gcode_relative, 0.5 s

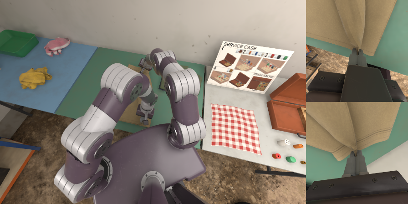R 664 -229 46, 57 6 -82, 53 73 42, 4. L 256 -67 50, -7 27 -96, -58 -80 -18, 4. Base. Camera 1 -27 774, 42 -18 -89, -40 -92 0

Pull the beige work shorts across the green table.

T1 G91 G1 X-3.9 Y-6.6 Z-11.5 A-2.0 B1.1 C0.0 S1.2
T2 G91 G1 X-4.9 Y-3.9 Z-17.7 A-1.3 B0.8 C-0.1 S1.1
